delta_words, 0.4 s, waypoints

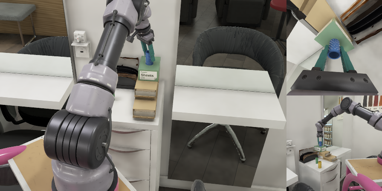R 35 695 1314, 21 97 16, -61 0 79, 37. Camera 875, 0 57 82, 100 -1 0

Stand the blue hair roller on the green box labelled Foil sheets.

R down 1 open 33
